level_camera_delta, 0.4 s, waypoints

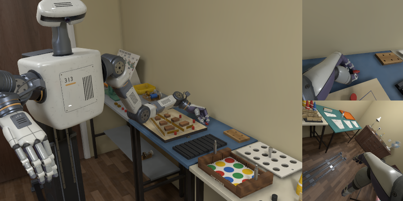R -290 382 634, 0 100 0, 76 0 -65, 96, tips 15 -12 123, 21 106 124, 4 106 125, -13 107 122, -28 104 102. L 286 738 1629, 34 70 -62, -88 1 -48, 3, tips 17 -33 125, 16 -58 126, 7 -43 74, -10 -41 66, -22 -39 59. Base. Camera 751, -2 34 94, 100 5 0

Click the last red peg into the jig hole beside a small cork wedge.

R501500500 L500503499501500501497t499490497i501508496m500500497r500500497l501500497 B500500500
